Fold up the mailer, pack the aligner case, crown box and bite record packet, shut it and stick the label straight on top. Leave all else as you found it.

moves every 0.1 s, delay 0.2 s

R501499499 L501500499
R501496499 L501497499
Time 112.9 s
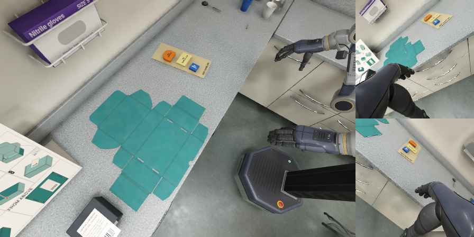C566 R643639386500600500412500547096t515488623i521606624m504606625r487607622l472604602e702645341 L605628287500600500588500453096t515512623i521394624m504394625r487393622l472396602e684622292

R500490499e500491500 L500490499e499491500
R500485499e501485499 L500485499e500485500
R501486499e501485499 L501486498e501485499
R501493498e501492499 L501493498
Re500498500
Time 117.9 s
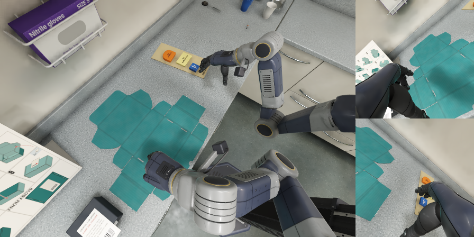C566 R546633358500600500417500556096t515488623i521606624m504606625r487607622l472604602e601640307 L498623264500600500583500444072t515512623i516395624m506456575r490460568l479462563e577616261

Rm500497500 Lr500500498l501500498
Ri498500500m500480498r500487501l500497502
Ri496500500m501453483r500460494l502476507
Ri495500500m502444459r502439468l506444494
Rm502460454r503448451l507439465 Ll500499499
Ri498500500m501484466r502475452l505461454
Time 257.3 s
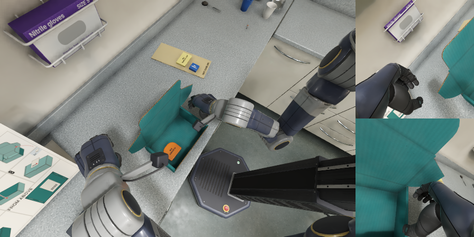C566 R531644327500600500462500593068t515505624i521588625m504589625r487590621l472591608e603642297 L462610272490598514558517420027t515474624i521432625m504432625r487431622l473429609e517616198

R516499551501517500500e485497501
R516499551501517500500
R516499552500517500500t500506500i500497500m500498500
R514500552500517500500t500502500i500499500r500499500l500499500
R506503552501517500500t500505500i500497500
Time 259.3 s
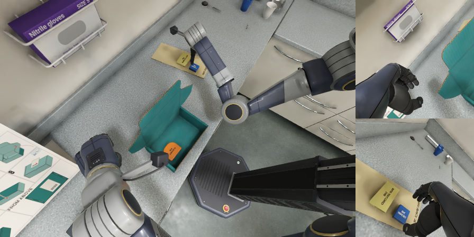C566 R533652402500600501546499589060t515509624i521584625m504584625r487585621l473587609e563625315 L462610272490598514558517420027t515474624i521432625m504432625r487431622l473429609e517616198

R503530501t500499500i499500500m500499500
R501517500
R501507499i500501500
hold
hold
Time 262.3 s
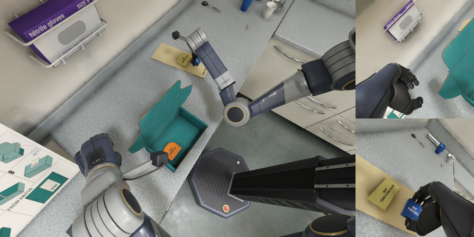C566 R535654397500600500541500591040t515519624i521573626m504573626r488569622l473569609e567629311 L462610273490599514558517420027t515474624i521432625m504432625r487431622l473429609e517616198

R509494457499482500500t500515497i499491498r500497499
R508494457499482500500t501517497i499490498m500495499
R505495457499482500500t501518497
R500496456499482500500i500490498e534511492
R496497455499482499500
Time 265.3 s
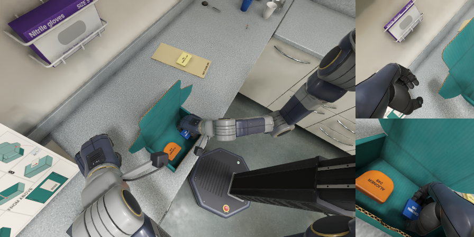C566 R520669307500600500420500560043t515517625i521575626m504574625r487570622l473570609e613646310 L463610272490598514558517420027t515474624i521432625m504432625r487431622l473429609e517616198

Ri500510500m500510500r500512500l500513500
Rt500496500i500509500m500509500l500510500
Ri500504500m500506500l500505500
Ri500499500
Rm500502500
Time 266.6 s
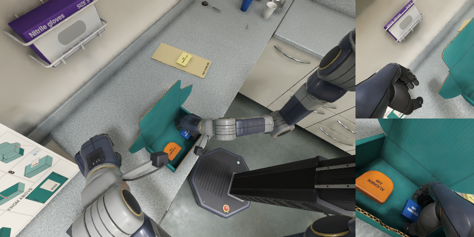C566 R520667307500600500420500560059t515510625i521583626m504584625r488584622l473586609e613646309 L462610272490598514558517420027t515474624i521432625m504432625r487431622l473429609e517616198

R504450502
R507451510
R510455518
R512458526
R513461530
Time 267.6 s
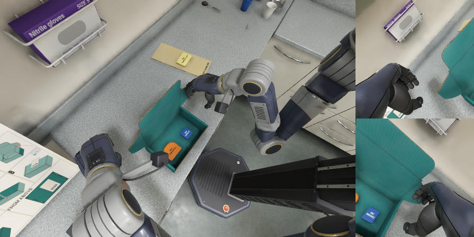C566 R529622327500600499420500560058t515510625i521583626m504583625r488584622l473586609e586633288 L462610272490598514558517420027t515474624i521432625m504432625r487431622l473429609e517616198

R500508545m500501500r500501500l500501500e481492507
R498514547500499500500
R497516548500499500500t500499500i500501500
R497517548m500501500
R497517547501499501500r500501500l500501500
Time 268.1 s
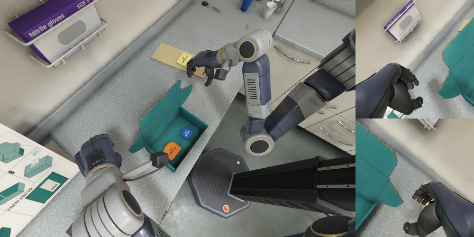C566 R527625354501600500419501558059t515510625i521584626m504584625r488584622l473587609e574627291 L462610272490598514558517420027t515474624i521432625m504432625r487431622l473429609e517616198

R497517547
R497517548500499500500t500499500i500501500m500501500e484495525
R497517548e484493526
R496517547501499501500t500498500i500502500m500502500r500502500l500501500e487495528
R497517547501498501500e489495530
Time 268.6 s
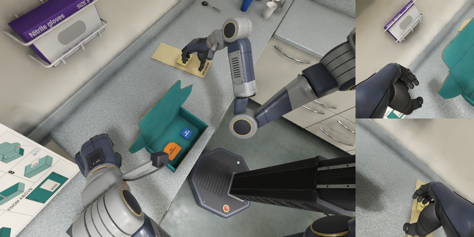C566 R524634378501600499418501557061t515509625i521585626m504585625r488585622l473588609e565625305 L462610272490598514558517420027t515474624i521432625m504432625r487431622l473429609e517616198

R497518546501497501500t500496500i500503500m500503500r500503500l500503499e491494532
R498519546501497501500t500497500e493493533
R498520545500496500500t500496500i500504500m500504500r500504500l500503499
R498520544500495500500
R498516538501496501500t500497500i500503500m500503500r500503500l500502499
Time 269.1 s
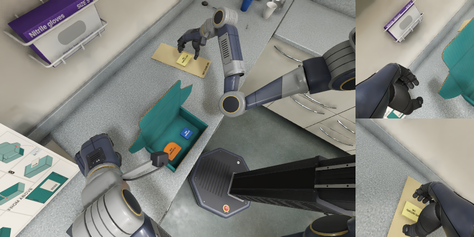C566 R522644403501600499415501552068t515505625i521588626m504588625r488589622l473591608e559622323 L463610272490598514558517420027t515474624i521432625m504432625r487431622l473429609e517616198

R498511527501497501500
R499506515
R500503505l500500501
Rl500499501
Rl500500501
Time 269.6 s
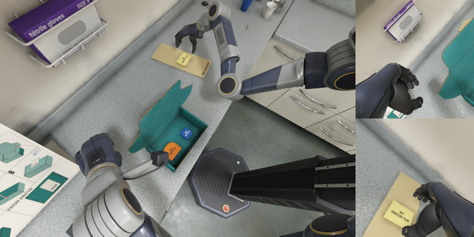C566 R520650416500600499412500548074t515502625i522591626m504591625r488592622l472593608e559619335 L463610273490598514558517420027t515474624i521432625m504432625r487431622l473429609e517616198

R501499499
hold
R501503500t500502500i499498500m500498500r500498500l500499500
R500523499t500503500i499499500m500499500
R500542499500499500500t500502500i500498500m500498500e509512495
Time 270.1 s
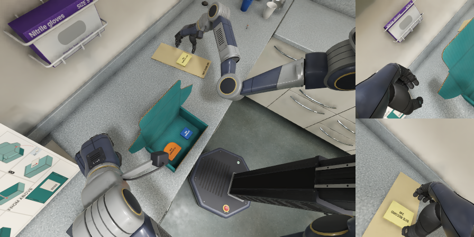C566 R520650416500600500412500548073t515503625i521591626m504591625r488591622l473591609e559619334 L463610272490598514558517420027t515474624i521432625m504432625r487431622l473429609e517616198

R500541499t500504500m500498500e508510496
R501529499t501510500i500495500m500496500e507507498
R502516499t500502500i500499500m500499500
R501507500t500497500m500501500
Ri500502500
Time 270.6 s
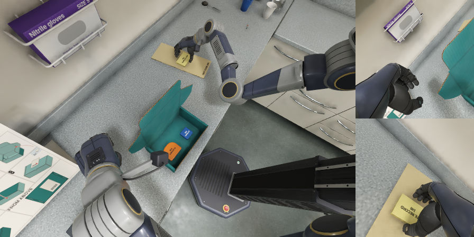C566 R520668416500600500412500547061t515511625i521587626m504587625r488590622l474587610e563624333 L463610273490599514558517420027t515474624i521432625m504432625r487431622l473429609e517616198

hold
Rt500503500i500497500m500496500r500496500l499499500
Rt500510500i500489500m500488500r500488500l499491500
Rt500510500m500488500r500488500l499492499
Rt500510500i500489500m500488500r500488500
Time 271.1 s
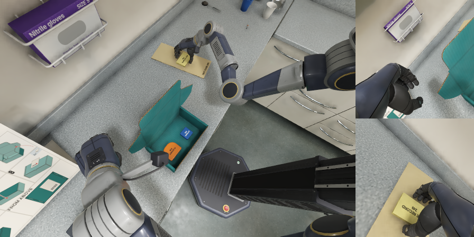C566 R520668416500600500412500547061t515509625i521585626m504584625r488585622l473584611e563624333 L463610272490598514558517420027t515474624i521432625m504432625r487431622l473429609e517616198

Rt500499500i500500499m500501500r500495500l499498499
Rt500507499i500498499m500500499r500499500
Rt500515498i500496499m500500499r500499500
Rt500519497i500493499m500496499
Rt500516498r500498499
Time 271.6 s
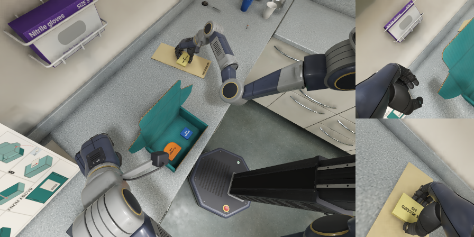C566 R520668416500600500412500547052t516512625i521579625m504579625r488578622l472577609e563624333 L463610272490598514558517420027t515474624i521432625m504432625r487431622l473429609e517616198

Rt500518497i500489499m500492499r500497499l500497500
hold
R501495499t499517498r500498500
R501489499m501494499
R501472500
R501460500
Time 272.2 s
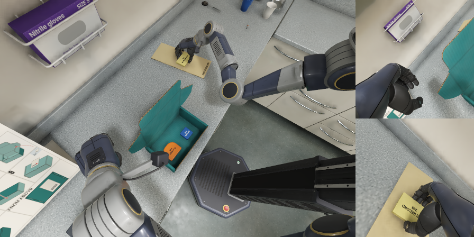C566 R520667416500600500412500547051t516513624i521579625m504578625r487578622l472574609e563624332 L463610272490598514558517420027t515474624i521432625m504432625r487431622l473429609e517616198

R501470500
hold
R501498500
hold
R502497497
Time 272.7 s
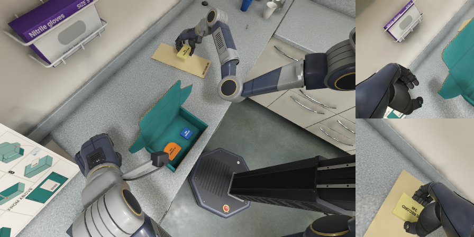C566 R520655416500600500412500547051t515513624i521578625m504578625r487578622l472574609e560621334 L463610272490598514558517420027t515474624i521432625m504432625r487431622l473429609e517616198

R505487482500501500500e497502485
R507476465500502500500e498504472
R507472456500503500500e501506467
R505473453e503506467
R504475453500502499500e504506468
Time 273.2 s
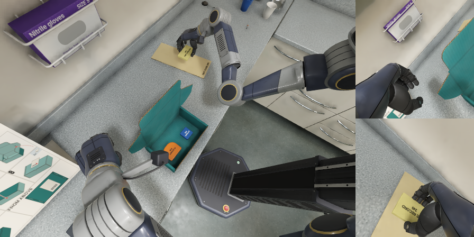C566 R522648406500600500413500549051t515513624i521578625m504578625r487578622l472574609e561623323 L463610273490599514558517420027t515474624i521432625m504432625r487431622l473429609e517616198

R503476453499502499500e505505469
R502477453499502500500e507503470
R502476453499502500500e507502471
R503476452499502499500e507500473
R503476452499502499500e507499474
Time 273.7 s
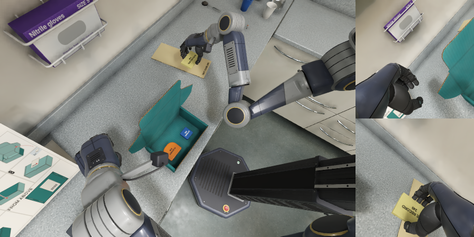C566 R524633378499600501415499553051t515513624i521578625m504578625r487578622l472574609e565626306 L462610272490599514558517420027t515474624i521432625m504432625r487431622l473429609e517616198

R503476453500502500500e507498474
R503476453500502500500
R502476453499502499500
R502476453499502499500e506491475
R502476453499502500500e506484464
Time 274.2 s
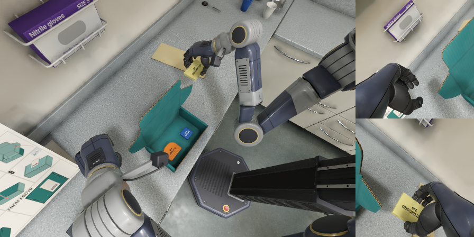C566 R526622355500600501417499556051t515513624i521578625m504578625r487578622l472574609e570625292 L462610272490599514558517420027t515474624i521432625m504432625r487431622l473429609e517616198

R501479453t501519497i499491499m499494499r501497499e509482460
R495494455500501500500e519495471
R488510458e528509484
R483522460
R481526461
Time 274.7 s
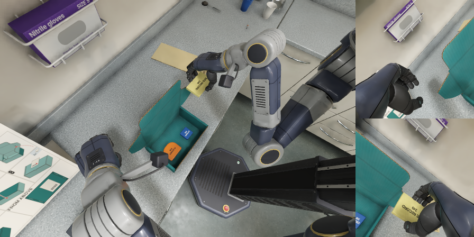C566 R525614329499600501419499559051t515513624i521579625m503578625r488578621l472574609e580622277 L463610272490598514558517420027t515474624i521432625m504432625r487431622l473429609e517616198

R481527461499501500500
R481526461
R481526460
R481526460e512502496
R481525462e508499495
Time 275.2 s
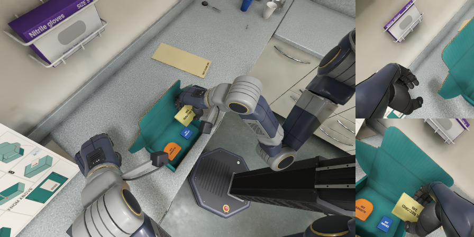C566 R515629307500600500420500560051t515513624i521579625m503578625r488578621l472574609e593629277 L462610272490598514558517420027t515474624i521432625m504432625r487431622l473429609e517616198

R482524464e504498496
R486519471
R491515481t499518498i500490499m501494499r500498500
R494526493
R496541501
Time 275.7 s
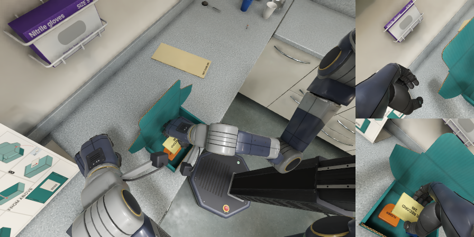C566 R506641288500600500420500560051t515513624i521579625m503578625r488578621l472574609e596628275 L462610272490598514558517420027t515474624i521432625m504432625r487431622l473429609e517616198

R499544504
R501538502
R502527500
R502516500t500514498i500493499m500495499r500498500
R501507500t500505500i500498500m500498500r500499500
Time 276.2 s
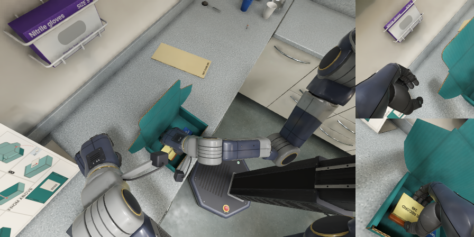C566 R504661287500600500420500560051t515513625i521578625m504578625r488578621l472574609e600635282 L462610272490598514558517420027t515474624i521432625m504432625r487431622l473429609e517616199

Rt500499500i500501500m500501500r500501500l500501500
Rt500498500i500502500m500502500r500502500l500503500
Rt500497500i500504500m500504500r500504500l500504500
Rt500496500i500504500m500505500r500505500l500505500
Rt500493500i500508500m500508500r500509500l500512500
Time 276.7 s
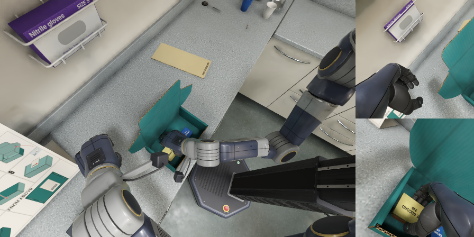C566 R504664287500600500420500560056t515510625i521581625m504581625r488580622l472577609e600635283 L462610272490598514558517420027t515474624i521432625m504432625r487431622l473429609e517616198

Rt500495500l501511500
Rt500498500
Rl500503499
hold
hold
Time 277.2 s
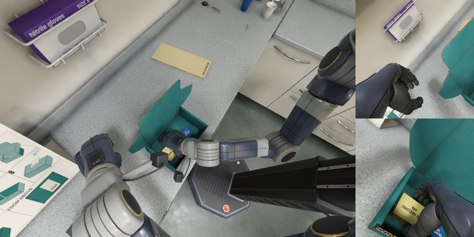C566 R504664287500600500420500560069t515504625i521588625m504588625r488589622l473589609e600635283 L462610272490598514558517420027t515474624i521432625m504432625r487431622l473429609e517616198

R502494501e498496494
R502485501
R502468499
R503453500
R509450507
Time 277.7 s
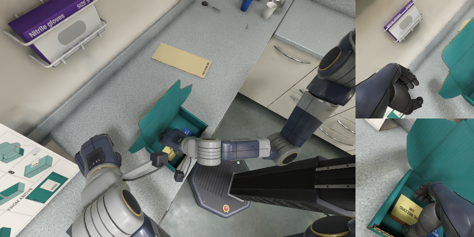C566 R504657287500600500420500560069t515505625i521588625m504588625r488589622l473588610e599633280 L462610272490598514558517420027t515474624i521432625m504432625r487431622l473429609e517616198

R515455516499500501500t500499500
R521460525498500501500t501504500i500498500m500498500e497495495
R526464532498500501500t500502500i500499500m500499500r500499500l500502499e497496496
R528466534498500502500t500505500i500497500m500498500e495497498
R528467534498500502500t500499500i500500499m501500500e490495498
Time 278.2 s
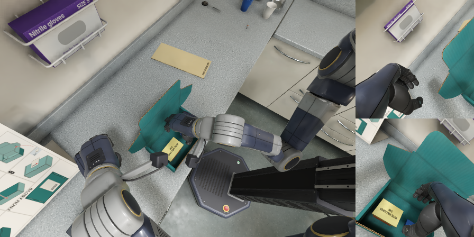C566 R512633297498600497420500560066t515507625i521587625m504587625r488589622l473587610e596629276 L462610272490598514558517420027t515474624i521432625m504432625r487431622l473429609e517616199

R528466534498500501500t500499500i500499500r500499500
R526468536497500502500t500501500i500498500m500497500r500497500l499501499
R516478544493501505500t500505500i500497501m500498500l499501499
R506488552490501507500t500502500i500496500m500497500r500497500
R502493556488501509500t500504500i500497500m500496500r500496500l499502499e456481515
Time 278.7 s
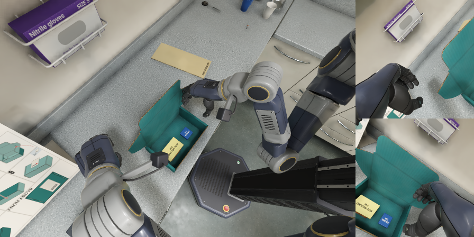C566 R524617318492599490420500560062t515508625i521585625m504585625r488586622l474584610e586625275 L463610272490598514558517420027t515474624i521432625m504432625r487431622l473429609e517616198

R501494557488501510500t500502500i500499500m500499500r500494500l499497499e452477522
R501494557488500510500t500508500i500496500m500497500e450476532
R500497554488500510500t500504500i500495500m500495500r500495500l499500498e454477540
R496510544488501510500t500504500i500495500r500496500l499500499e471486533
R492526533488501510500t500504500i500495500m500495500r500495500l500497500
